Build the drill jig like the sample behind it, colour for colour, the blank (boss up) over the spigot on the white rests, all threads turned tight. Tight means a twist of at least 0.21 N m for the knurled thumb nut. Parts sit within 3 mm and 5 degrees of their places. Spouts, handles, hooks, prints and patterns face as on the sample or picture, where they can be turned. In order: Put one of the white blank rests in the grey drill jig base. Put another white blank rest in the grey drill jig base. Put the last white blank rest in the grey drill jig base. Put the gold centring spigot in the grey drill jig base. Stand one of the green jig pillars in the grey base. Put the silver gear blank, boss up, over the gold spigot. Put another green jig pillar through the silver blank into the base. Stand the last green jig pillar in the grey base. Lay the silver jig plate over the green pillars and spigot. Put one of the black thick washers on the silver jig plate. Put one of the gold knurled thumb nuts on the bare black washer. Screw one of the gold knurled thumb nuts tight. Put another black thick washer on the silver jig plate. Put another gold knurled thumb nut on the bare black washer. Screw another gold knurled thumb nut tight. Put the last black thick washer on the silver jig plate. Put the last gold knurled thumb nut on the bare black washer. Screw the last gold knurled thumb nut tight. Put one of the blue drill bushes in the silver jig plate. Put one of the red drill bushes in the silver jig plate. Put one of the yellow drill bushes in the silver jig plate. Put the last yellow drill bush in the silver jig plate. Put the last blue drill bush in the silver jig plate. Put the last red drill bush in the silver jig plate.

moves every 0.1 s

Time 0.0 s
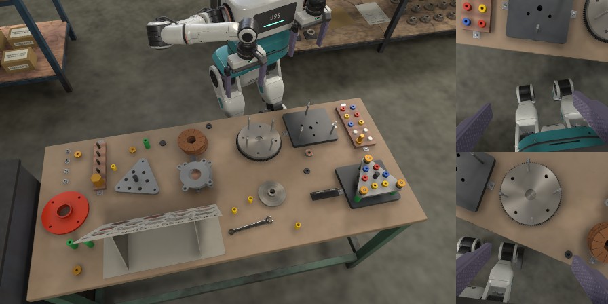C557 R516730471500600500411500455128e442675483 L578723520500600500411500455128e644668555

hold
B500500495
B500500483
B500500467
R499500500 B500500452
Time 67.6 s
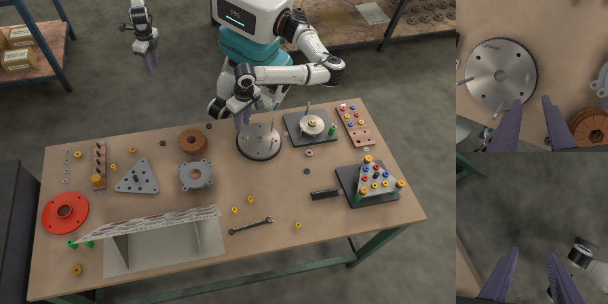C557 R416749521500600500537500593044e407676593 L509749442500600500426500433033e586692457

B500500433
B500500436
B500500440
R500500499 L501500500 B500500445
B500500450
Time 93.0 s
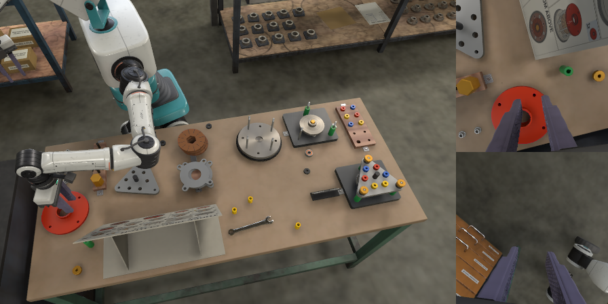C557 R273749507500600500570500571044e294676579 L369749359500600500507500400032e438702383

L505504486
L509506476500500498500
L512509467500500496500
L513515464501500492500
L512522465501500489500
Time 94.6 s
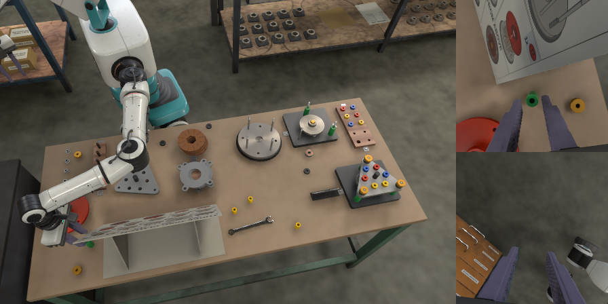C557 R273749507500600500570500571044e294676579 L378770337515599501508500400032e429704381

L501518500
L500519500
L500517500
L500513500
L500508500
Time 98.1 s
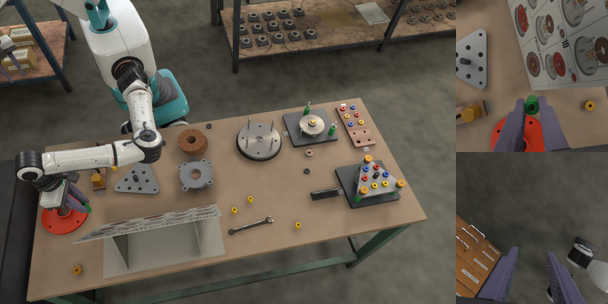C557 R273749506500600500570500572044e293676578 L386742355515599501508500400021e440697384

B500500521
R500500499 L501500500 B500500530
B500500538
L501500500 B500500545
B500500552
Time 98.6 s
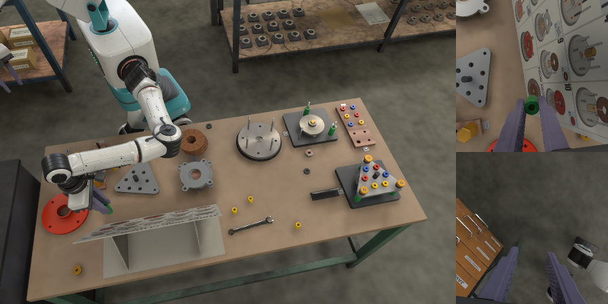C557 R275749490500600500561500580044e287676564 L406742354515599503520500402021e457697390

B500500559
R501500499 B500500565
L501500500 B500500569
B500500573
B500500577
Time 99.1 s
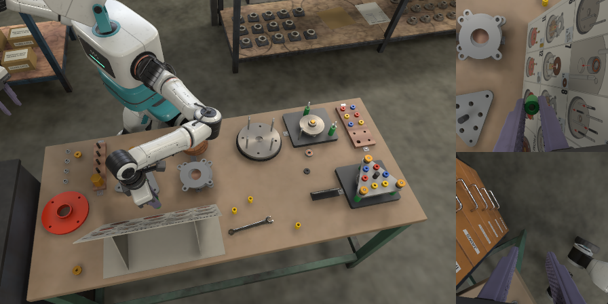C557 R286749459500600500539500592044e279676534 L446742360513599507544500410021e487697408

B500500579
B500500581
B500500582
B500500582
B500500580
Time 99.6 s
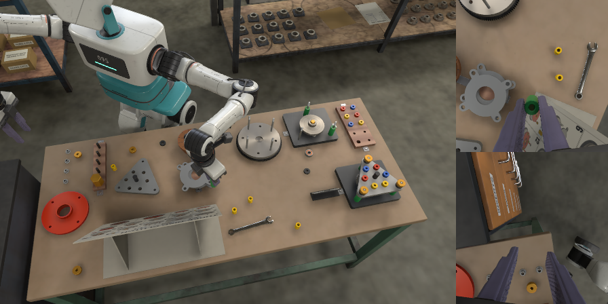C557 R309749427500600500509500600044e279676496 L492742382511599511569500428021e516698439

B500500578
B500500576
B500500573
B500500568
B500500562
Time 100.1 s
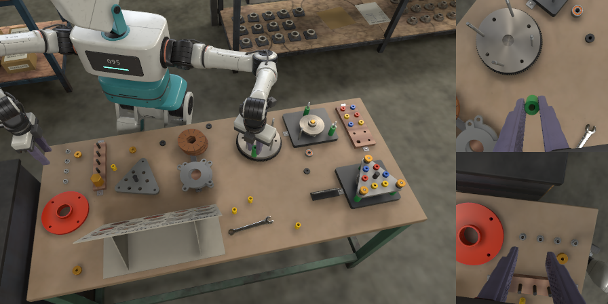C557 R338749405500600500480500598044e290676462 L526742413507599513587500450021e533698475

B500500556
B500500550
R499500500 B500500543
L499499499 B500500535
B500500527
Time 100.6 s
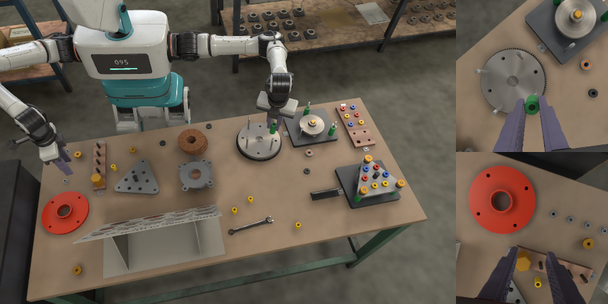C557 R359749395500600500463500593044e302676443 L543742437505599514594500467021e539697499

B500500518
B500500510
R499500500 L499500499
hold
hold
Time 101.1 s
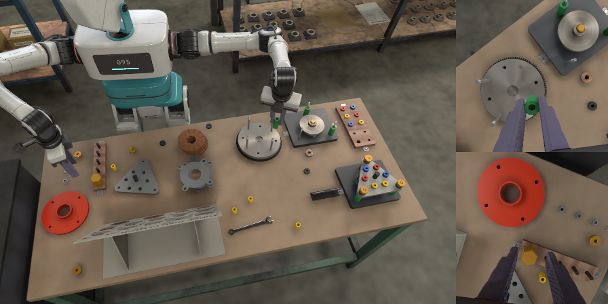C557 R363749394500600500460500592044e304676440 L546741442505599515596500470021e539697504

hold
hold
L506500502
L514501504
L526503507
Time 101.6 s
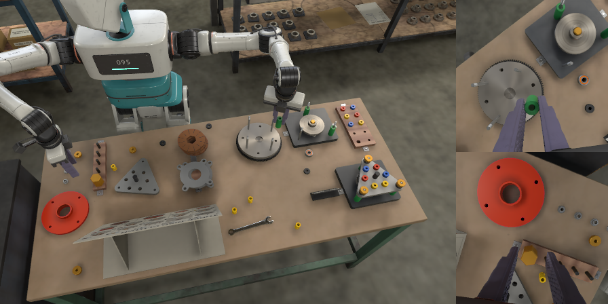C557 R363749394500600500460500592044e304676440 L550742443504599515595500470021e539698504

L537503509
L543504510
L544505511
L540509511
L533512509
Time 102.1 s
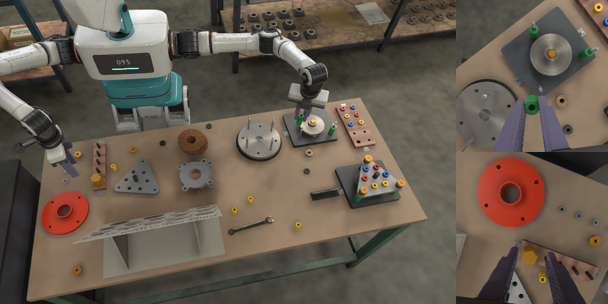C557 R363749394500600500460500592044e304676440 L571745449503599515596501471021e539699505

L520513504
L508512501
L502507500
hold
L500500500
hold
L500501500
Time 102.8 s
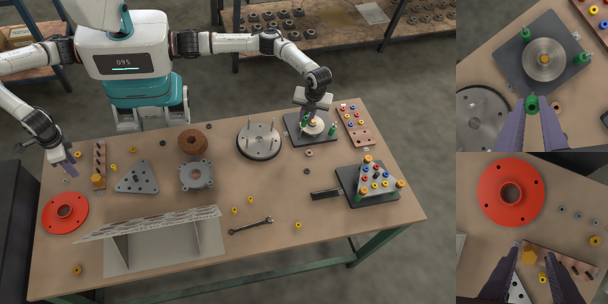C557 R363749394500600500460500592044e304676440 L575750450504599515596500470021e540701505

L499505500
L499509501
L500510501
L500509500
L500505500
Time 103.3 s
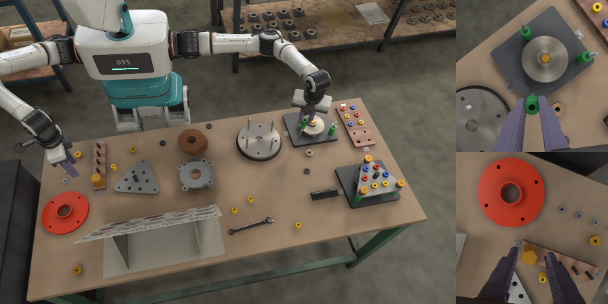C557 R363749394500600500460500592044e304676440 L575754450504599515596500470021e540702506

L500502500
hold
hold
L500505500
L500512500
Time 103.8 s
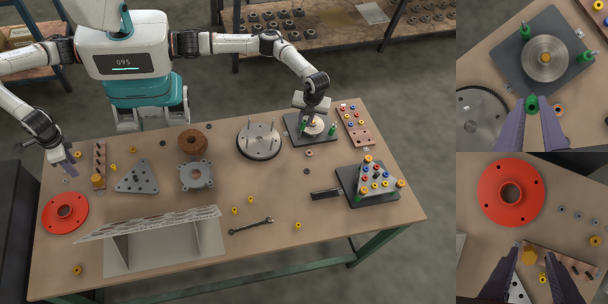C557 R363749394500600500460500592044e304676440 L575756450504599515596500470021e540703506

L500519500
L500522500
L500524500
L500523500
L500523500
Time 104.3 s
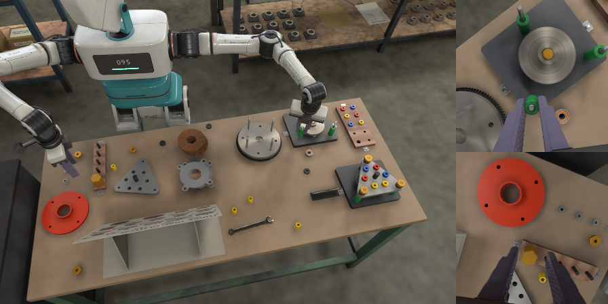C557 R363749394500600500460500592044e304676440 L575768450504599515596500470021e540705508

L500522500
L500516500
L500510500
L500505500
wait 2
L500501500500500500510
L500501500500500500508
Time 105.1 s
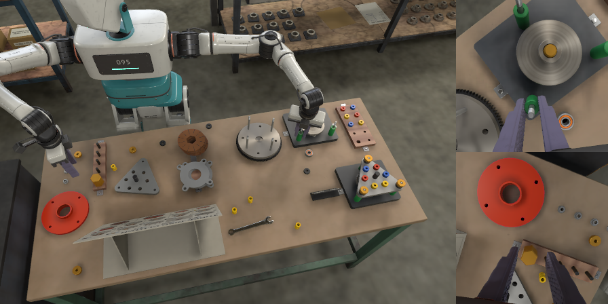C557 R363749394500600500460500592044e304676440 L575774450505599515596500470021e540706508

hold
hold
hold
hold
R497500503 L500495500
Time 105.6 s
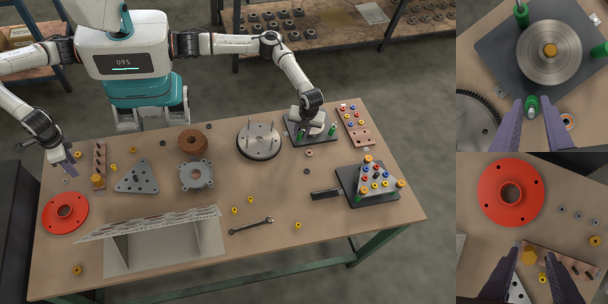C557 R363749394500600500460500592044e304676440 L575775450504599515596500470029e540706508

R491500508 L500487500
R481500517 L500474500
R471500527 L500461500
R465500533 L495457498500499500500
R462500535 L487463496499498500500
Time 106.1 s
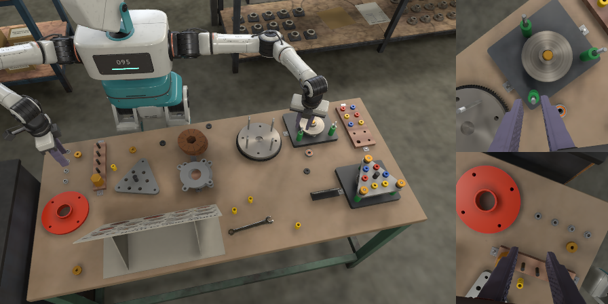C557 R349749406500600499460501591044e291678449 L574757449504599514596500471029e540704507

R463500535 L474475493499497500500
R464500535e468513538 L460486490499496500500
R469500529 L451494486499496501500
R478500520 L448498485499497501500
R488500511 L447500485499497501500
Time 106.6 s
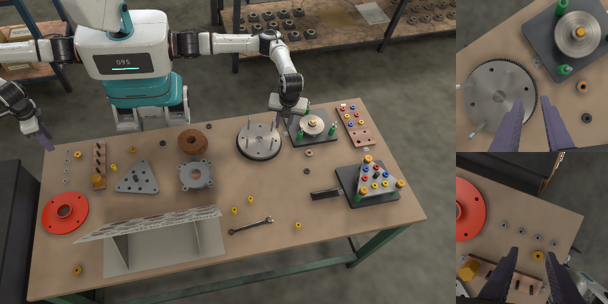C557 R334749421501600499460501592044e275686467 L550751443504599512597499477029e540704507

R496500505 L447501485499496501500
R499500501 L447501484499496502500
L446501484498497502500
L446501484498497501500
L446501485499496501500e495482479
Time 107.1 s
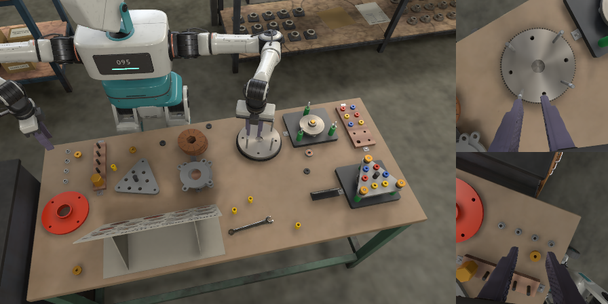C557 R333749422500600500460500592044e274686468 L521752434503600509599499484029e539699500

L446501484499496502500
L446500484498496502500
L446500485498496501500
L446501485498497501500
L446501484498497501500e484480468
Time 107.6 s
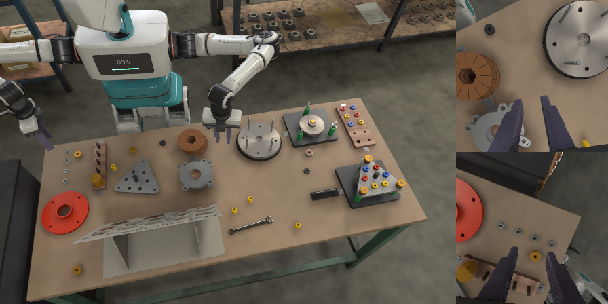C557 R333749422500600500460500592044e274686468 L492752426502600507600499490029e534689485

L446500484498497501500e480479467
L446500485498496501500e477481466
L447501485498496502500e474484466
L447500484498497502500
L447500484498497501500
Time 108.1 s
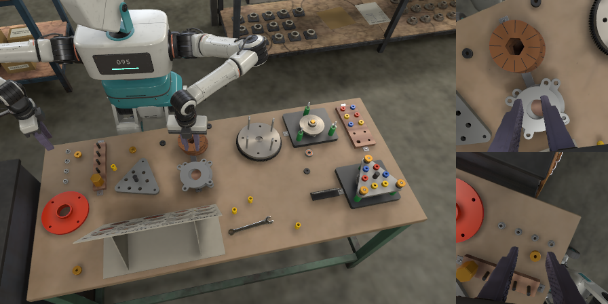C557 R333749422500600500460500592044e274686468 L463752417501600504600499497029e521678466

L447500484498496501500
L446501484498496501500
L447500485498497501500e459491472
L447500485498497501500e457492475
L447500484498497500500e455494477
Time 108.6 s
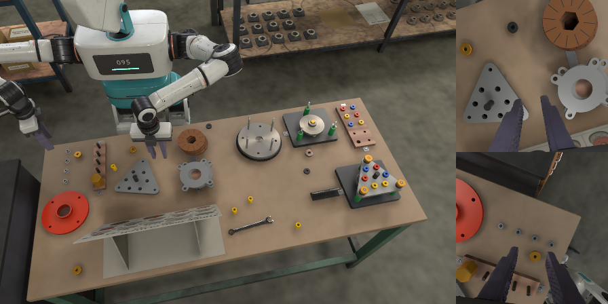C557 R333749422500600500460500592044e274686468 L434752408500600501600499504029e499673449

L447500485499496500500
L451504486499496501500
L457512488499496501500
L466523490499497501500
L477536493499497501500
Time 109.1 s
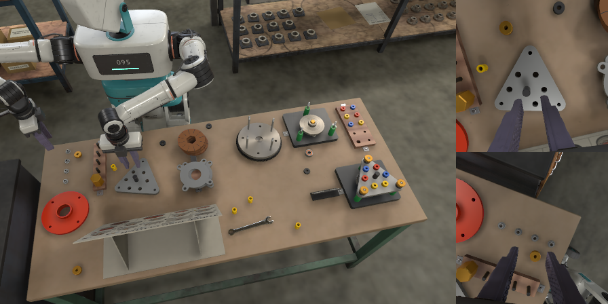C557 R333749422500600500460500592044e274686468 L411759402500600501599500511029e476676439

L488538496499497501500
L496529498500498500500
L500516499500499500500
L500506500
hold
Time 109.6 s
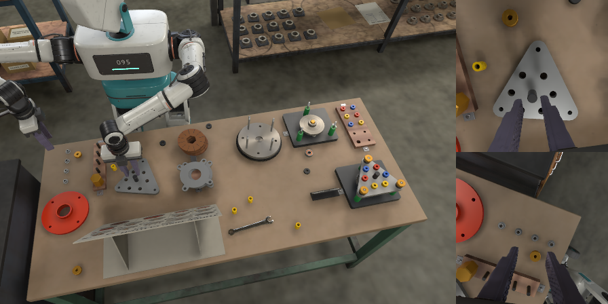C557 R333749422500600500460500592044e274686468 L409770401500600500599500513029e472683436

hold
L500500500
L500503500
L501508500
L501513501
L501516500
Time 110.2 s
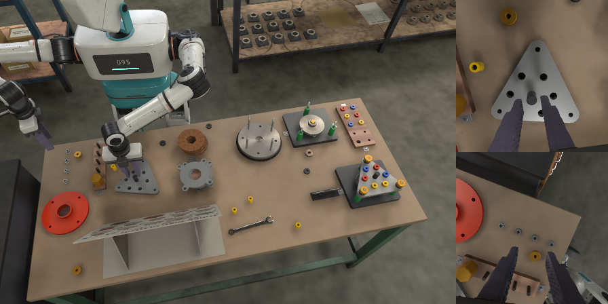C557 R333749422500600500460500592044e274686468 L409773401500600500599500513029e473684435

L500517500
L500517500
L500515500
L500513500
L500509500
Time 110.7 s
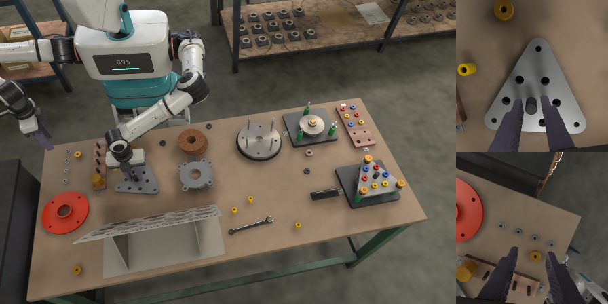C557 R333749422500600500460500592044e274686468 L410782401500600500599500513029e472689434

hold
hold
L500500500500500500471
hold
hold
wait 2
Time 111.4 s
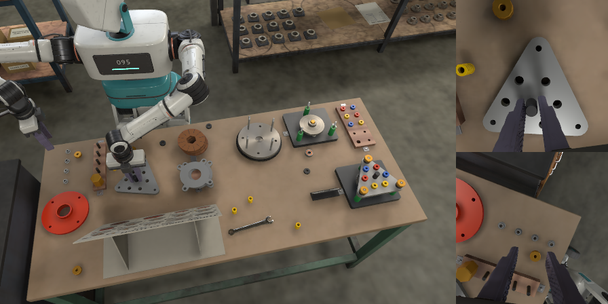C557 R333749422500600500460500592044e274686468 L409783401500600500599500513018e472689434

hold
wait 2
L500492500
L500481500
L500465499499501500500
L501452500499502500500e504474508
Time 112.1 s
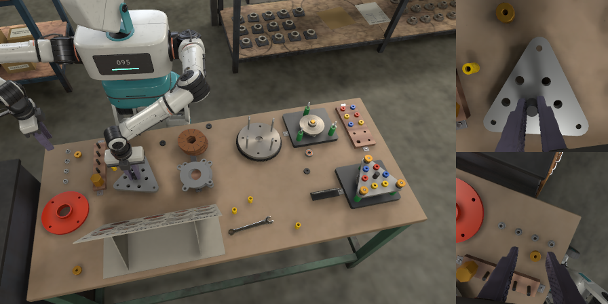C557 R333749421500600500460500592044e274686468 L410775401500600500599500513018e473685435

L503445501500507500500e506473510
L507446503500511500500e510476511
L516454505500513500500e517480512
L525464509500515500500
L535478512500515500500
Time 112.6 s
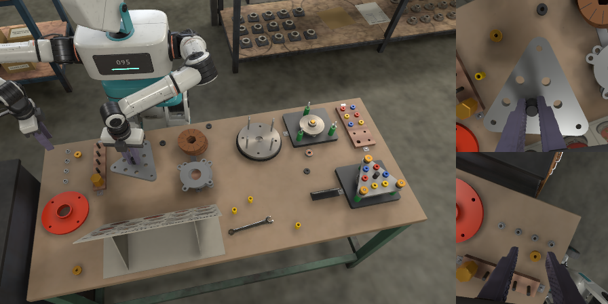C557 R333749422500600500460500592044e274686468 L416750403500600499600500492018e481673441

L542489515501514500500
L547496516501514499500
L550498517500513499500
L551499518500513500500
L551499518501513500500e543507529
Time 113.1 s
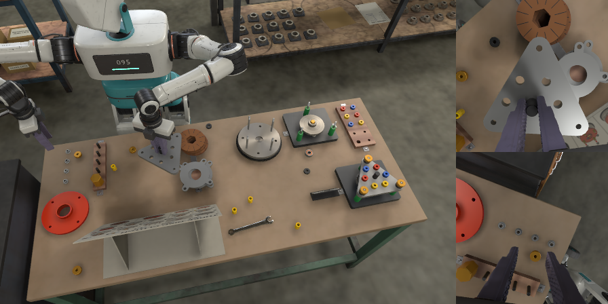C557 R333749421500600500460500592044e274686468 L442748412499600499594500466018e506675453

L551498517501512499500e539508531
L551498517500512499500e537511533
L550499518500513499500e535514535
L551499518501513499500e532516537
L551498517501512499500e529518538
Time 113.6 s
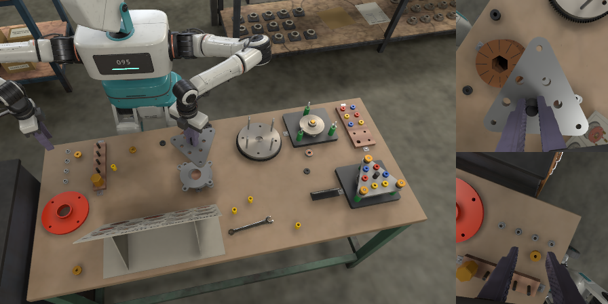C557 R333749422500600500460500592044e274686468 L470748422500600499583500444018e526682473

L550498517500512500500e525519539
L551498517500513499500e522521540
L551499518501513499500e518522539
L551499517501512499500
L551498517500512499500
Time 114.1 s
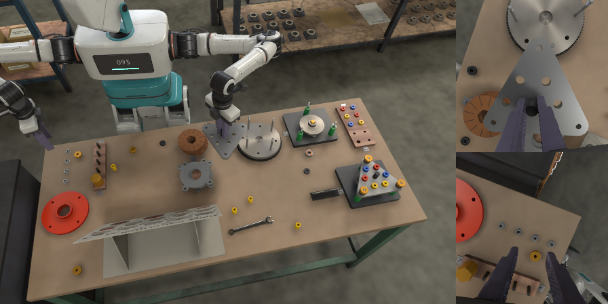C557 R333749421500600500460500592044e274686468 L497748432499600500567500426018e538695495

L551498517500513499500
L551498517500513499500
L551498517500513499500
L551498517500512499500
L552497517500512499500
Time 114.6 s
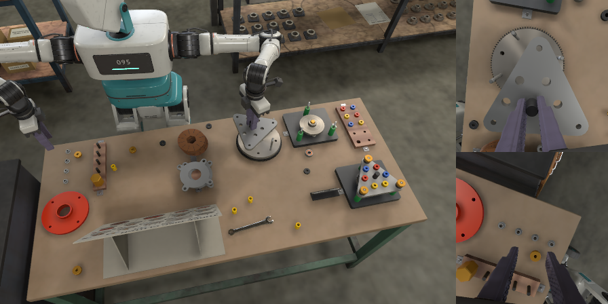C557 R333749422500600500460500592044e274686468 L525748442500600499547500412018e540707512

L552497517501513499500
L551498516500513499500
L551498516500512499500
L552498517500512499500
L552497516500513499500
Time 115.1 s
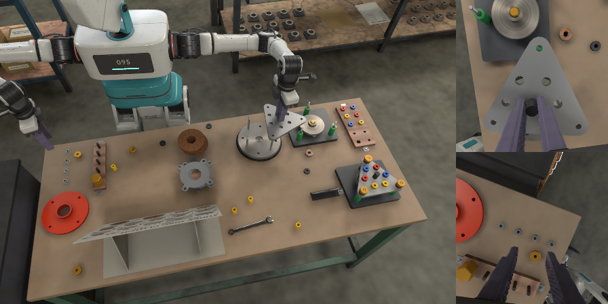C557 R333749422500600500460500592044e274686468 L553748452499600500524500403018e539712519

L551497517500513499500
L551497516500513499500
L552498516500512499500
L551499515500512498500
L544503513500511498500
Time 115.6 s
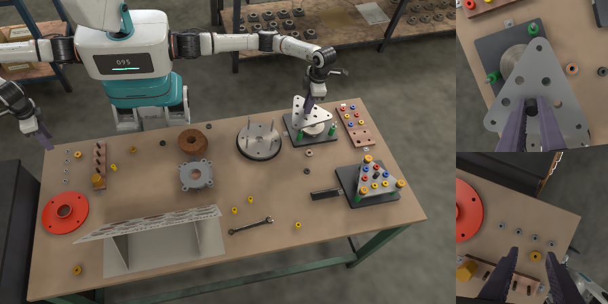C557 R333749421500600500460500592044e274686468 L580748462499600500500500400018e539710518

L534507510500511498500
L520510505500509499500
L508509500500506499500
L502504498
hold
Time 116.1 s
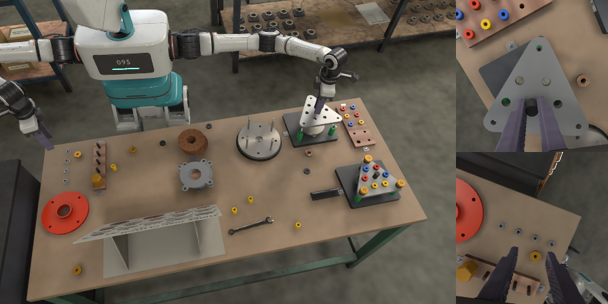C557 R333749421500600500460500592044e274686468 L590754466500600500487500401018e540709516

hold
L500498499
hold
L499500499
L498505500
L499508500
L500508500
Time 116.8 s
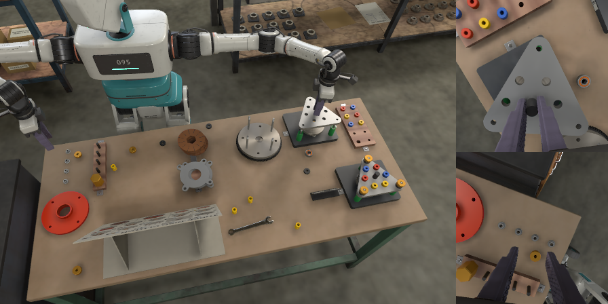C557 R333749422500600500460500592044e274686468 L590756465500600500487500401018e539709517

L500505500
L499501500
hold
hold
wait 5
L500502500
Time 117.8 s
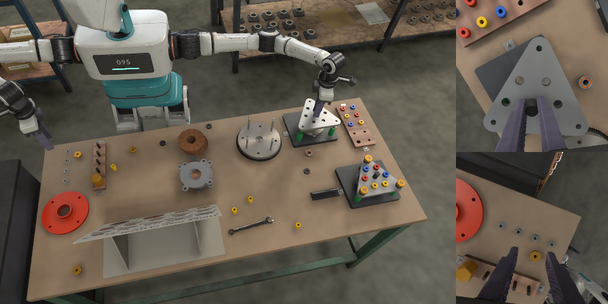C557 R333749422500600500460500592044e274686468 L590758465500600500487500401018e539709518

L499507500
L499513500e499505502
L500515500e499507502
L500511499e500503502
L499507499
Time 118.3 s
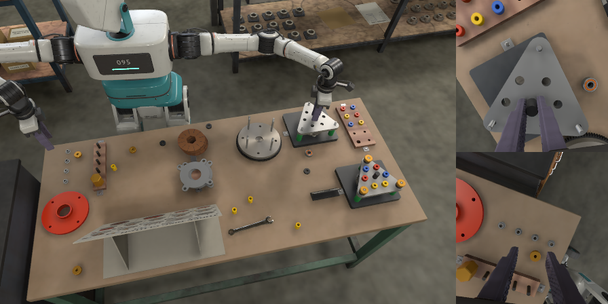C557 R333749422500600500460500592044e274686468 L590765465500600500487500401018e539711519

L499502500
hold
hold
L500501499500501501510
L500501499500501501508
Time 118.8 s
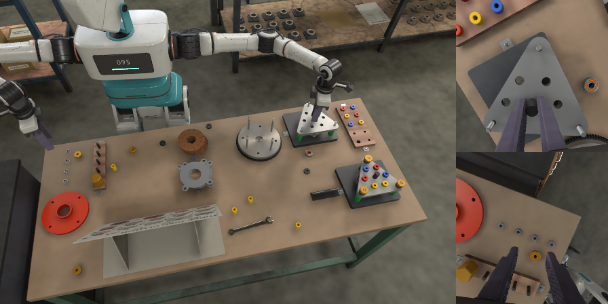C557 R333749422500600500460500592044e274686468 L590766465500600500487500401018e539711519

hold
hold
hold
hold
R502501502500500500496 L500496501
R506503506 L500488501
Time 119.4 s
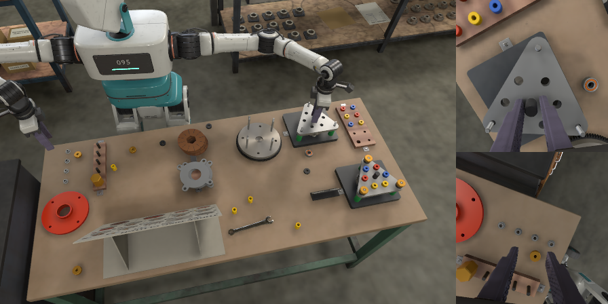C557 R333749422500600500460500592044e274686468 L590765465500600500486500401026e539711519

R512509511 L500477500
R517518516 L500467500
R518528517 L500466500
R516536515e503503491 L499474500
R511539510 L500485500
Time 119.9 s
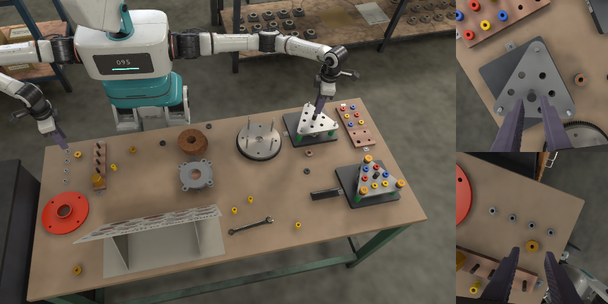C557 R341761429500600500460500592040e276687465 L590751465500600499486499401026e540708515

R506539506 L500494500
R503533503
R502522501
R500511500
R500504500
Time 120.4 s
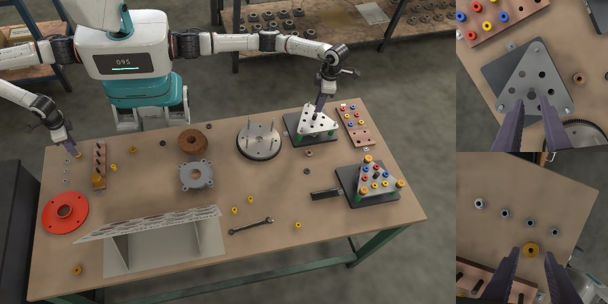C557 R343776431500600500460500591040e277691461 L590749465500600500486500401026e540707515

hold
hold
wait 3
R500500499
hold
R500500499
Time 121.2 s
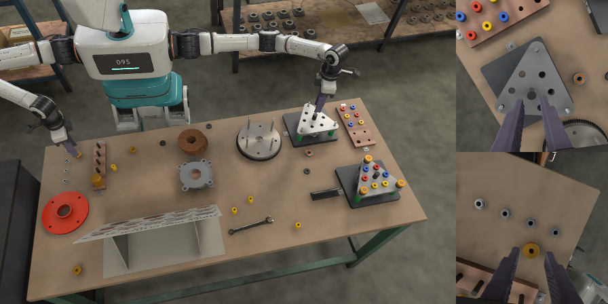C557 R343777431500600500460500592040e277691461 L590749465500600500486500401026e540707515

hold
hold
R500506500
R501512500
R501515500e502508495
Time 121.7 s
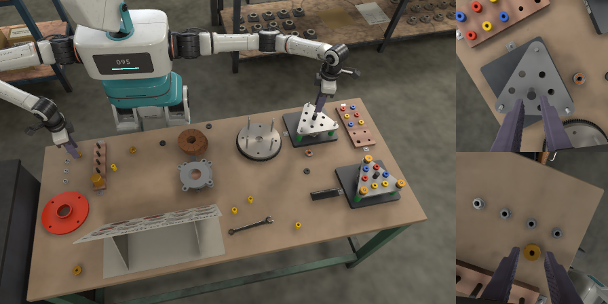C557 R343780431500600500460500591040e277692460 L590749465500600500486500401026e540707515

R500516500e501510496
R500514500
R500511500
R500506500
hold
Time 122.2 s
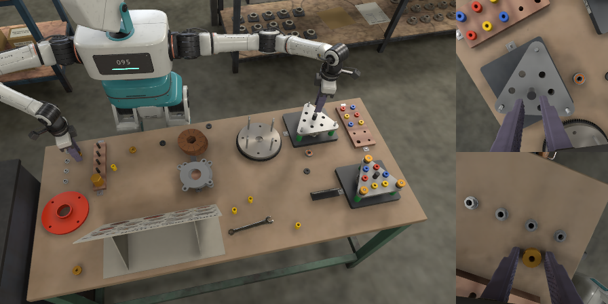C557 R343786431500600500460500592040e277696459 L590749465500600500486500401026e540708515

hold
R500500500500500500460
hold
hold
hold
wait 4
